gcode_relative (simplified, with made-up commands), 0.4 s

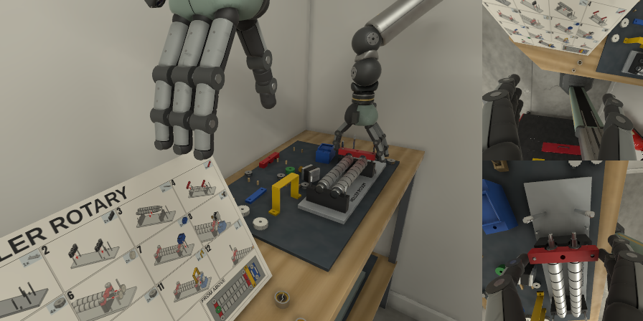R 400 -378 103, -1 1 -100, -100 9 1, 109, tips 0 -64 145, 23 77 145, 0 62 147, -23 79 145. L 398 257 393, 0 0 -100, 0 -100 0, 126, tips 0 76 145, 23 -74 147, 0 -74 147, -23 -74 147. Base. Camera 227 489 473, 52 -74 -43, -83 -55 -6

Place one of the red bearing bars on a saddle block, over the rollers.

T1 G91 G1 X76.3 Y8.1 Z20.4 A0.6 B-2.2 C-17.3 S116.2
T1 M100 (thumb) 0.0 -3.8 0.3
T1 M100 (index) 0.0 10.6 -5.9
T1 M100 (middle) 0.0 6.1 -0.3
T1 M100 (ring) 0.0 10.9 -6.1
T2 G91 G1 X-0.3 Y-0.2 Z0.1
